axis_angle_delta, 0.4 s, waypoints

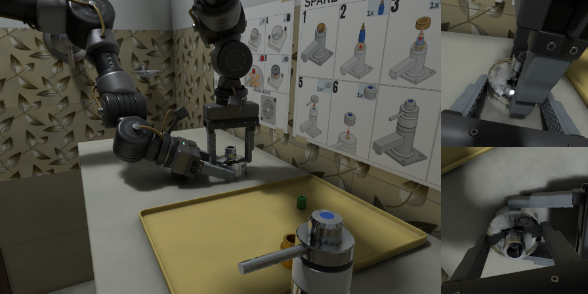R 613 -109 37, 0 0 -100, -93 36 0, 71. L 604 -104 14, 83 -43 -37, -46 -89 0, 71. Camera 210 -609 264, 57 76 -30, 80 -60 -1

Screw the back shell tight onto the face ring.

right position: 0.0 0.0 0.0; rotation: -0.01 -0.11 -0.99 0.5; gripper: 6.1
left position: 0.0 0.0 0.0; rotation: -0.04 -0.01 -1.00 0.2; gripper: 6.2
